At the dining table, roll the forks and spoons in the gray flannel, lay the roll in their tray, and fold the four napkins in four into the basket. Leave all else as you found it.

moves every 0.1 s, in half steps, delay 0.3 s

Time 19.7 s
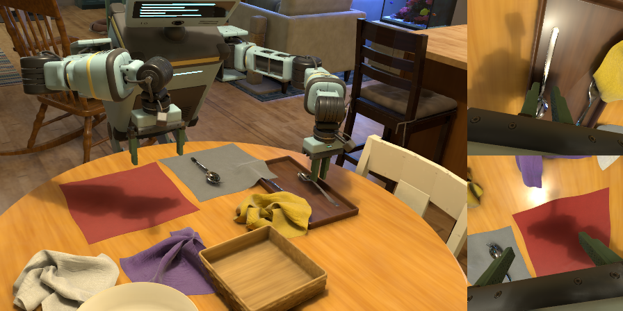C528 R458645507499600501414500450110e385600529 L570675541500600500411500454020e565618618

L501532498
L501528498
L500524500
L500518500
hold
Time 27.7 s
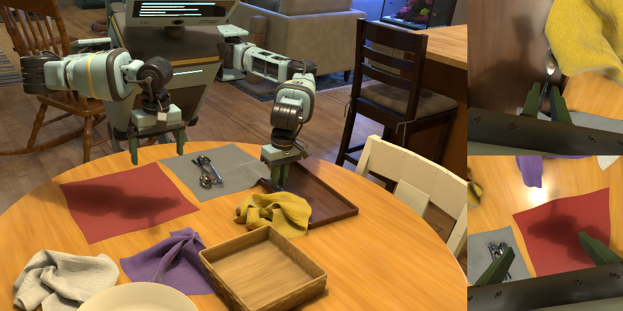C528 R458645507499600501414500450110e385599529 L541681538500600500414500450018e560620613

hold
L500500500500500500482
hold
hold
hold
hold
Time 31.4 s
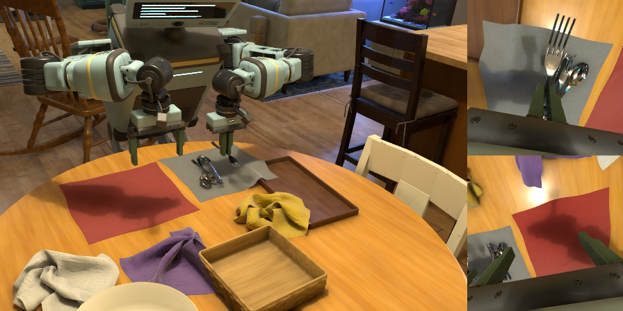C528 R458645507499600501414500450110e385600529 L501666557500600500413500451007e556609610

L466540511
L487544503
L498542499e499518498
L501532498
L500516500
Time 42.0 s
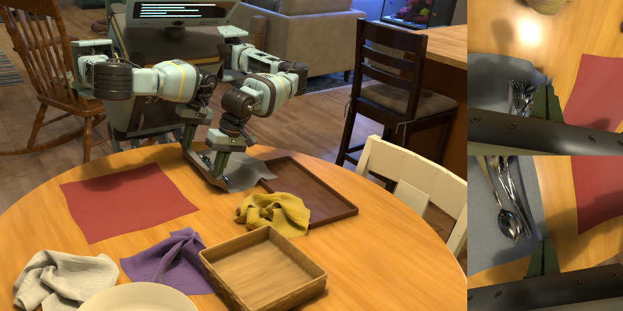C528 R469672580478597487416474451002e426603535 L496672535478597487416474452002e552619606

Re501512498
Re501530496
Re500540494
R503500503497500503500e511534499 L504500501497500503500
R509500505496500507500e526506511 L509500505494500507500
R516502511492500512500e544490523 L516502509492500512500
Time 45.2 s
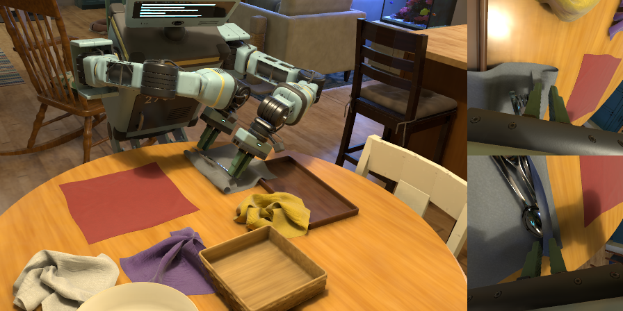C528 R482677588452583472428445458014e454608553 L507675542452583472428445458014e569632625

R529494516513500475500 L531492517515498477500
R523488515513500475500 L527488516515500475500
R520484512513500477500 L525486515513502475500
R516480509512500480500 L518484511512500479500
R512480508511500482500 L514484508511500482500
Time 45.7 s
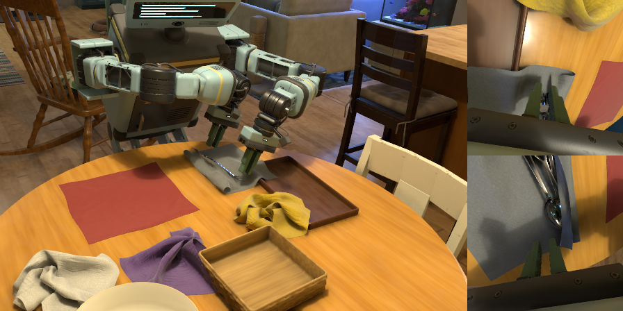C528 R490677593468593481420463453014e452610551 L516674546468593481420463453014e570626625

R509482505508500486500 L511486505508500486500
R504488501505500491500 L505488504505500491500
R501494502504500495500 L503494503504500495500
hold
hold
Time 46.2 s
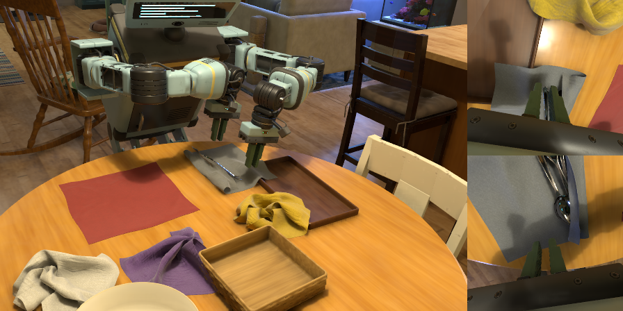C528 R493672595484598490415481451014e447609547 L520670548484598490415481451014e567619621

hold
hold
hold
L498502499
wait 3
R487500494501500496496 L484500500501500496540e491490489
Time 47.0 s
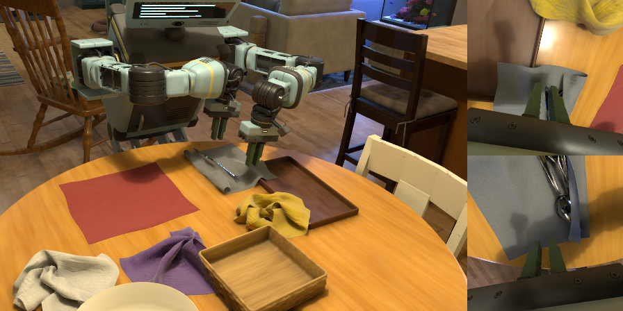C528 R493671595485599492415483451014e446609546 L521670548485599491415483451014e567618620

R472500488504500493500 L466502501504500493540e479484478
R457500484507500490497 L449502502507500490540
R447500481508500488500 L443502503508500488540
R444500478508500486497 L445506505508500486540
R442500478508500486500 L451506505508500486540
R441504475505500489500e420502465 L457508507505500489533
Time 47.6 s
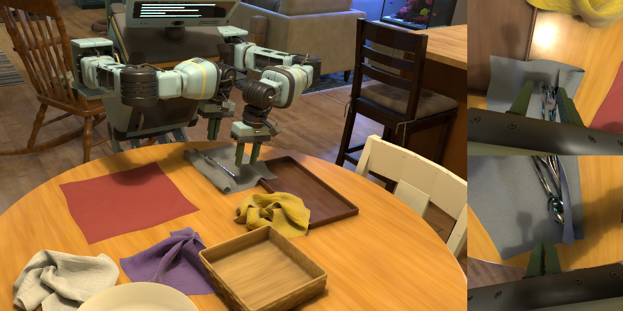C528 R488671593490599494414488450004e440609541 L514670548490599494414488450048e563616616

R442510476 L464512509504500495500
R450520480 L473522509
R459530484502500501500 L480532505
R476532489 L489540503
R491530495 L498542501
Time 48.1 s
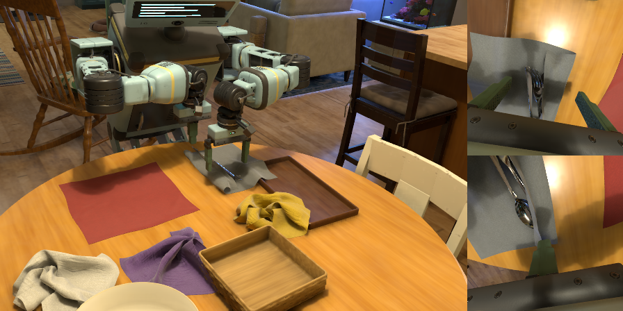C528 R473672587501600500413500450000e419611531 L502672550500600500413500450110e553614607

R500522500 L502538501
R502518501 L502528501e500508500
L500514500
hold
hold
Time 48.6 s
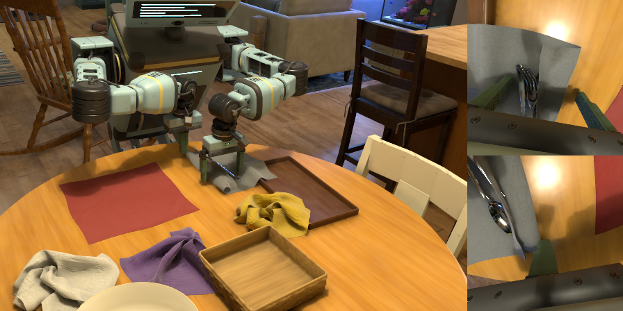C528 R467679584500600500413501450000e413616528 L499681551500600500413500450110e552620606

L500500500
hold
R506500502 L498500499500500500497
R515502506 L495500496500500500496
R525504513 L493500496500500500497
R534506518 L491500495
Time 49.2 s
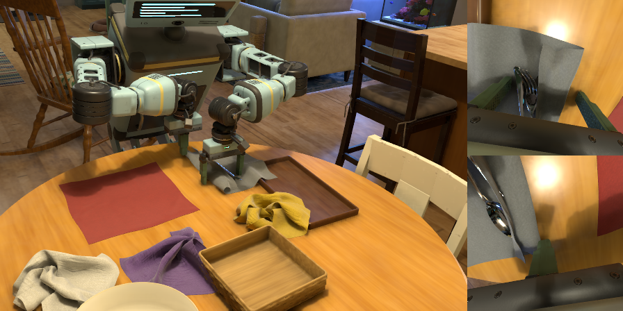C528 R467681584500600500413500450000e414617529 L499684551500600500413500450109e552620606

R540506520 L491500495500500500497
R540506521 L491500495
R538504521 L493500496500500500497
R538504521 L493500496
R540502521e542496520 L491502495500500500497
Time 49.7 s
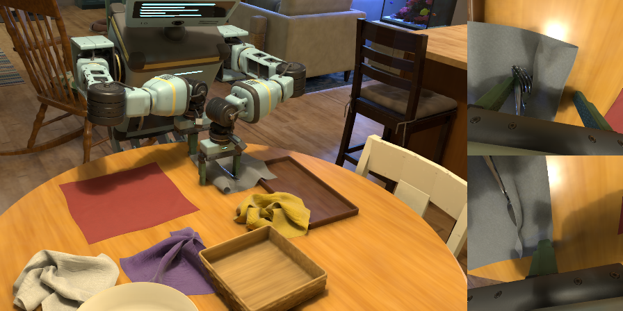C528 R475682588500600500413500450000e422618531 L497684550500600500413500450101e550620605

R538500521 L491502495
R533494517 L493500496500500500497
R524484511
R515478504 L498500499500500500497
R510482503
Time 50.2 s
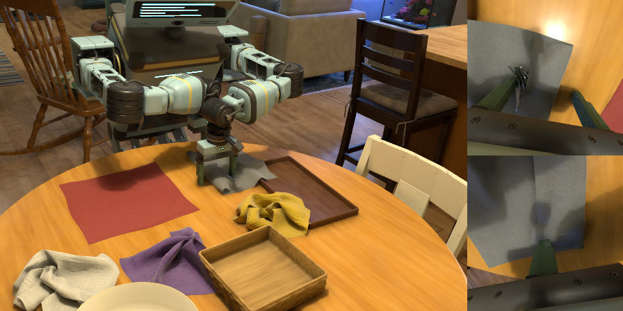C528 R485682594500600500413500450000e433618536 L495684548500600500413500450092e548620603

R508488502 L500502500498500499497
hold
L502500501499500502497
hold
L500502500500500500497
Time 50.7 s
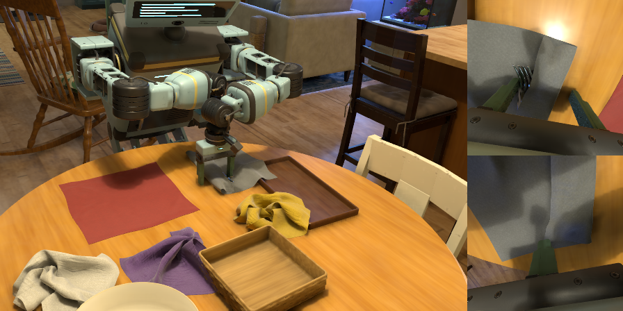C528 R489678595500600500413500450000e437617538 L495684548501600500413500450086e548620603

hold
L498500499500500500497
hold
L500500500500500500497
hold
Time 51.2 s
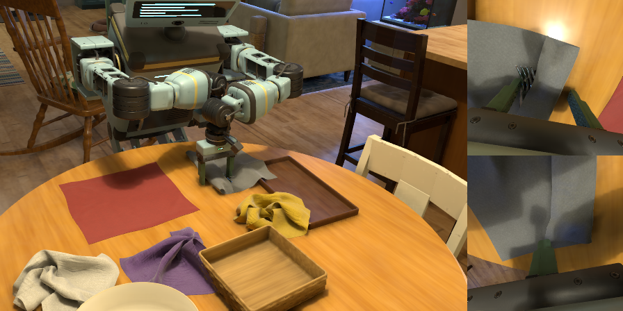C528 R489678595500600500413500450000e437616538 L495684548500600500413500450077e548620603

L500500500500500500497
hold
L500500500500500500497
hold
L500502500500500500497
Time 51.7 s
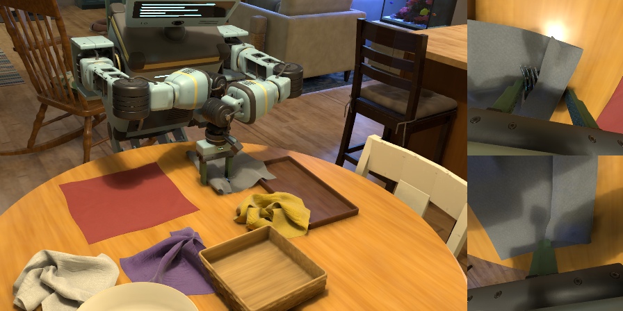C528 R489678595500600500413500450000e437616538 L495684548500600500413500450071e548620603

hold
L498502499499500502497
hold
L500502500500500500497
hold
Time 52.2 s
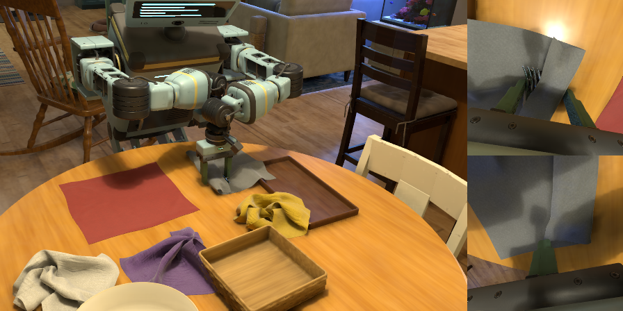C528 R489678595500600500413500450000e437616538 L495684548501600500413501450063e548620603

L501502498500500500497
hold
L500500500500500500497
hold
L500500500499500502497
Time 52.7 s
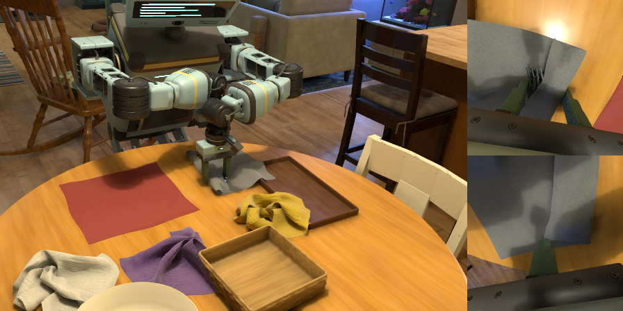C528 R489678595500600500413500450000e437616538 L495684548501600500413501450057e548620603

hold
L500502500500500500497
hold
L500502500500500500497
hold
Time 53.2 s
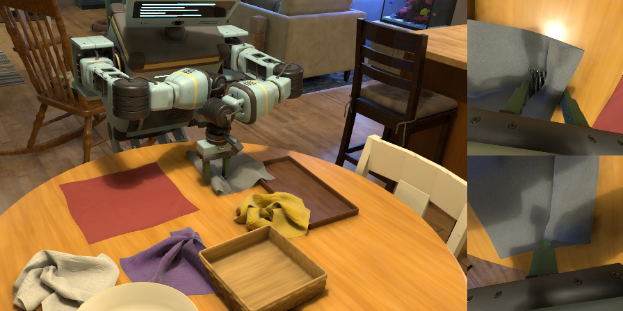C528 R489678595500600500413500450000e437616538 L495684548500600500413500450051e548621603

L500500500500500500497
hold
L500500500500500500497
hold
hold
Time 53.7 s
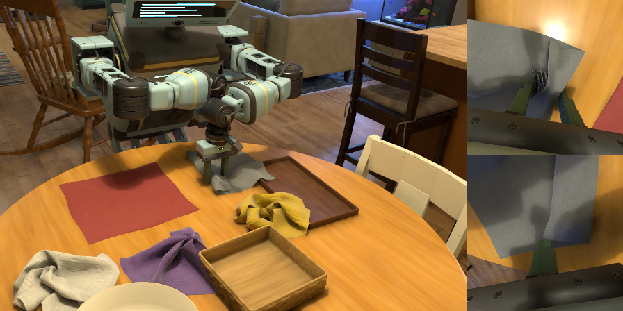C528 R489678595500600500413500450000e437616538 L495684548500600500413500450042e548621603

hold
hold
L502490501500500500516
L502476501
L502464501
L503462503
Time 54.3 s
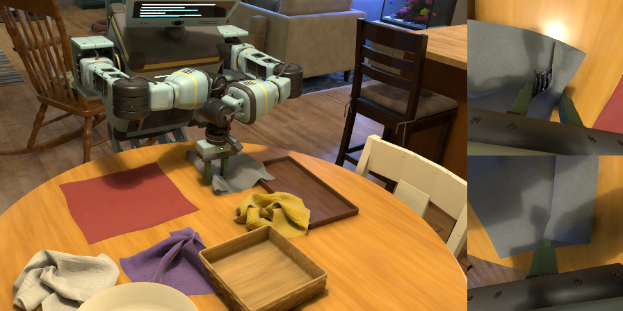C528 R489678595500600500413500450000e437616538 L495684548500600500413500450040e548621603

L503462503
L501468502
L502474501e501480502
L502482501
hold
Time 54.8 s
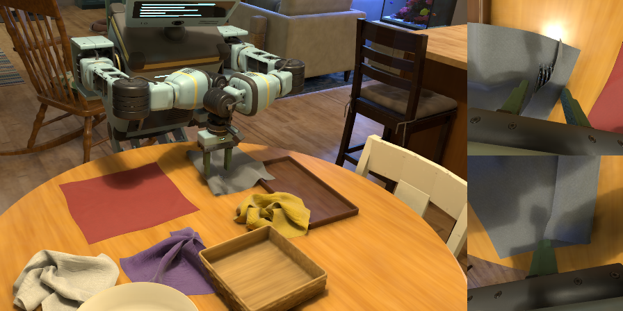C528 R489678595500600500413500450000e437616538 L495675549500600500413500450056e549617604

L500498500
hold
hold
R506492500500500500524 L520494502498500499495
R512484501 L544490506
R522480504 L563488511500500500495
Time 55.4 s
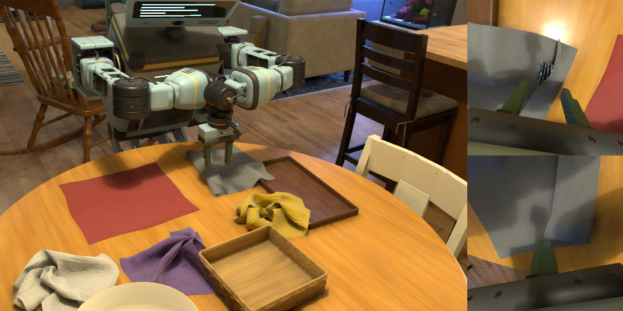C528 R489678595500600500413500450000e437616538 L496671549500600500413500450056e549614604

R529482506 L573490514
R535488510 L579494514500500500495e545494540
R536494512 L581498516
R539500515 L579506516500498500495
R543506518 L574516517
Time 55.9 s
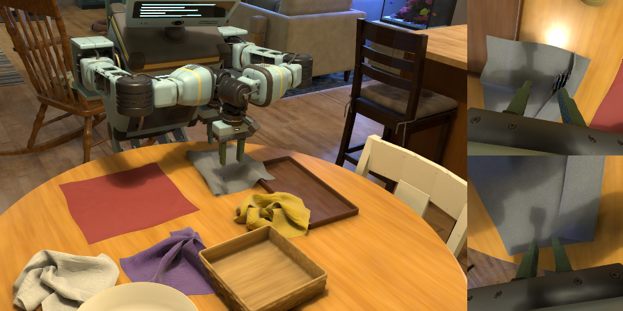C528 R493675596500600500413500450024e439615540 L508669551500600500413500450046e557613610

R540512520 L562522515500500500495
R535514516e528502525 L551524512
R527514514 L537520508500500500495
R520512510 L526516505
L514508502501500498496
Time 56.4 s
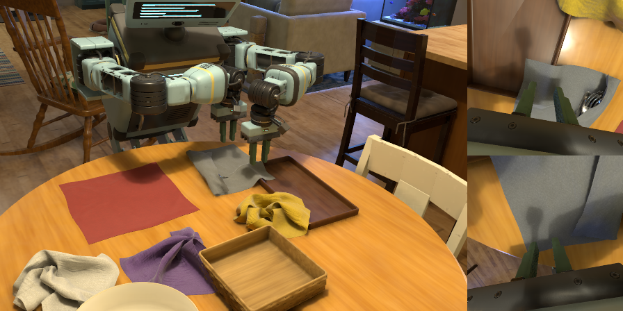C528 R503675600500600500413500450024e448616546 L526671555500600500414500449031e568615621

R504502501
L500500500
hold
hold
R500506500 L498508499
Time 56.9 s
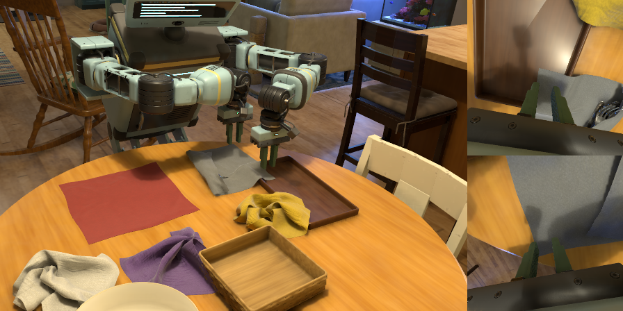C528 R508678603500600500413500450024e451617550 L534675557500600500414500450022e570617625

R500512500 L498516499
R502518501 L498526499
R503522503 L498528499e499508498
R503522503 L498528499e499506498
R502518501 L499522498
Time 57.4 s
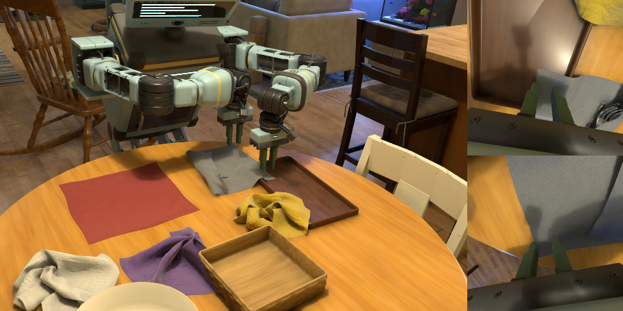C528 R508679603500600500413500450024e451617550 L533677557501600500414500450022e570618624

R500514500 L499518498
R500510500 L498512499
hold
hold
hold
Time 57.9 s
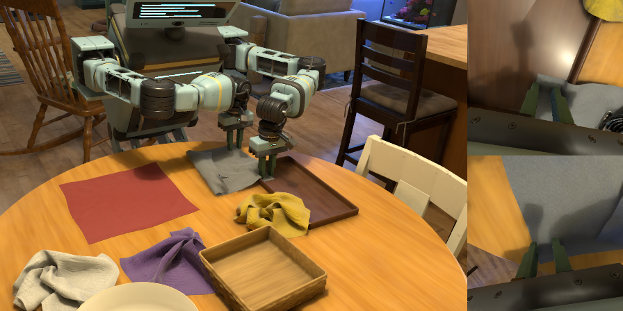C528 R509684603500600500413500450024e452620550 L533683556501600500414500450022e570620624

hold
R500504500500500500497 L500504500499500502497
R498504499500500500508 L498504499499500502496
R497504497500500500497 L498506499502500501508
R495504496 L496506499502500501497
hold
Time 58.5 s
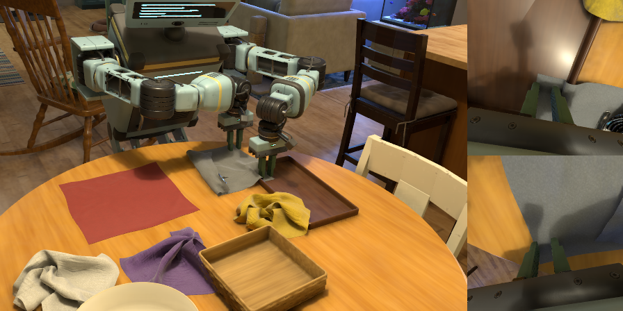C528 R509684603500600500413500450021e452620550 L533683556500600499414500450018e570620624

R497504497499500502497 L498504499500500500497
R497504497 L496504499
R495504496500500500497 L497504497500500500497
R495504496
R495504496500500500497 L498504499500500500497
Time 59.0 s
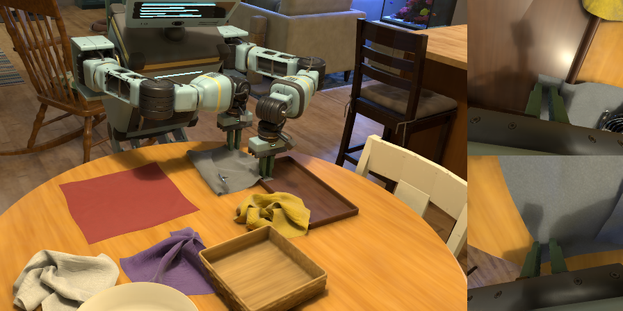C528 R508684603500600500413500450015e452620550 L532683556500600500414500450013e569620623

hold
R499504498499500502497 L498504499500500500497
hold
R501504498500500500497
hold
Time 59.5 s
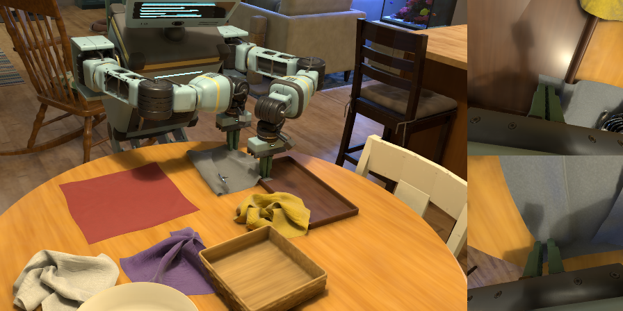C528 R507684602500600500413501450005e451620549 L532683556501600500414500450000e569620623

hold
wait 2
R502504501500500500530 L502506501499500502528
R504504501 L503506503
R504504501 L505504504
R504504501 L505506504
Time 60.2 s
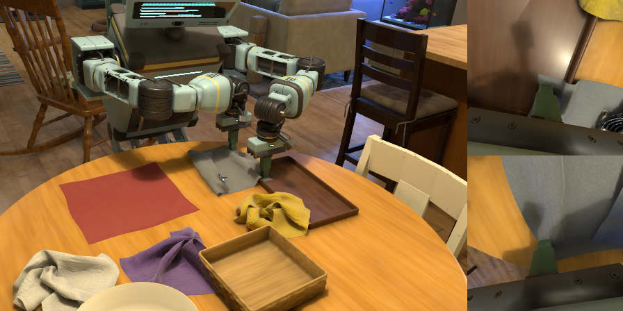C528 R507684602500600500413500450000e451620549 L532683556501600500414500450000e569620623

R502506501
R500508500 L504508501
hold
hold
hold
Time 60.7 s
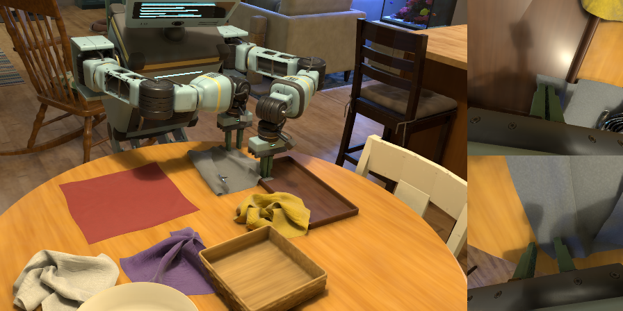C528 R508684603500600501413500450030e452621550 L532683556500600499414499450003e570620624

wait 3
R500508500500500500497 L501510502502500501497
R500508500500500500496
R502508501 L500508500500500500497
R502508501500500500497
L500508500500500500497
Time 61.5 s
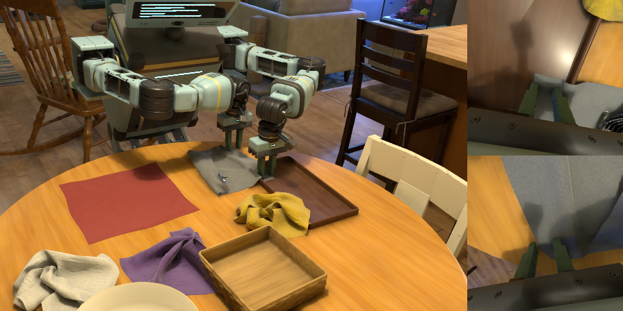C528 R508684603500600500413500450026e452621550 L533683556500600500414500450025e570621624

R502508501501500498497
L500508500500500500497
R500508500501500498497
L500508500500500500497
R502508501500500500497
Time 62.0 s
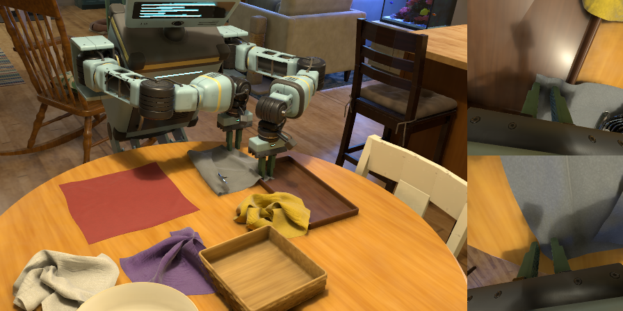C528 R508684603500600500413500450021e452621550 L533683556501600500414500450017e570620624

L502508501502502501497
R501508498500500500497
R501508498 L500508500499500502497
R501508498500500500497
L501508502500500500497
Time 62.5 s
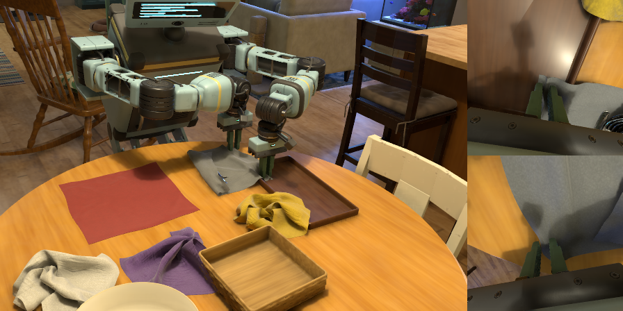C528 R508684603500600500413500450013e452621550 L533683556501600500413500450011e569620623

R500508500500500500497
hold
hold
hold
hold
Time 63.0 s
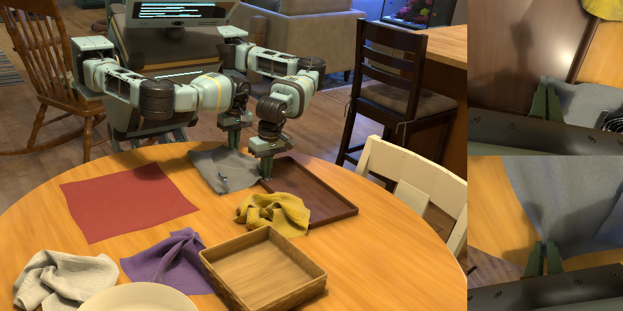C528 R508684603500600500413500450008e452621550 L533683556500600499413500450002e570621624

R500508500500500500497
hold
R501508498500500500497
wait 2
R499496498500500500504 L498496499
R495484496 L493480496
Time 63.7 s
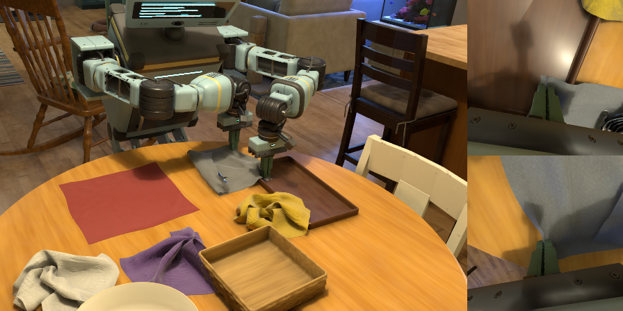C528 R508684603500600500413500450002e452621550 L533683556500600499413500450002e570621624

R489468495e490476491 L488462492
R486460492e488468490 L482452491
R482456489e483470487 L479450488
R479458488e483478487 L475454487
R475462487 L471456484
R473464486 L469458483
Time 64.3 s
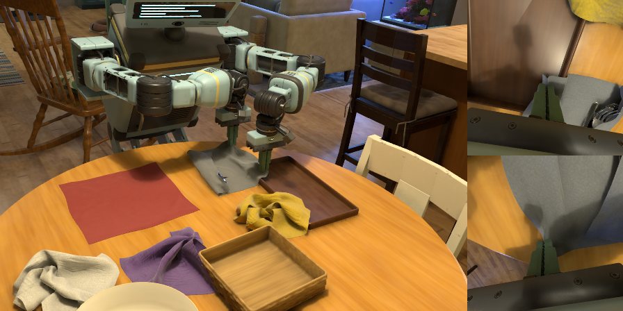C528 R506678602500600500413500450002e450617548 L530677555500600500413500450002e568617622

R471464484 L466458482
R467468483 L464464482
R466472480 L460470479e467478470
R463478477 L459476476e465482469
R458488478 L456486473e463490469
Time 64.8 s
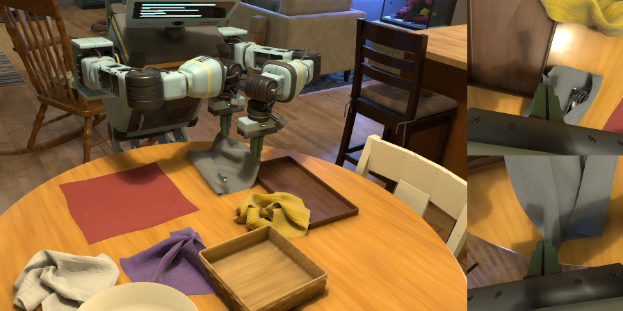C528 R499668598500600500413500450002e444611544 L522665551500600500413500450002e563612616

R456498477 L453498474e460496466
R457504476 L451504474
R455508475 L453510474
R455512475 L453512474
R456514477 L453516476
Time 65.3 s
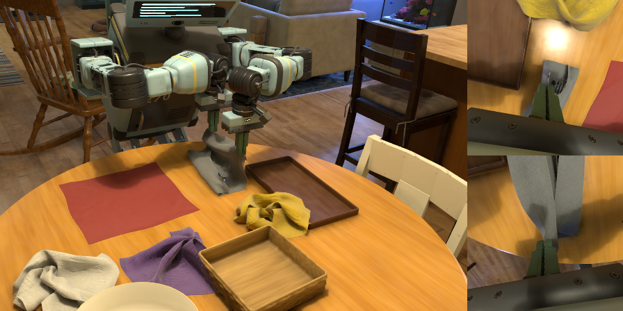C528 R489663592500600500413500450002e434609537 L511659544500600500413500450002e554608608

R458518478 L455522477
R462522479e457504484 L456526477
R468528481e464508488 L462532479
R471530484e468518489 L469538483
R477532487e474524491 L477540487
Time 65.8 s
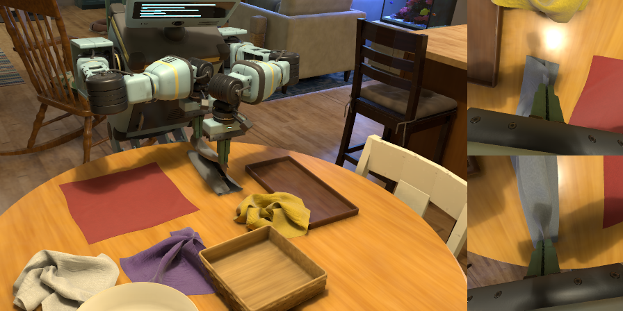C528 R477666585500600501413500450002e422612531 L498663537500600500413500450002e543610600

R484528489e483514495 L482532489
R490522493e488514497 L488526492
R491516495e490512497 L491520495
Re494506498
L498502499
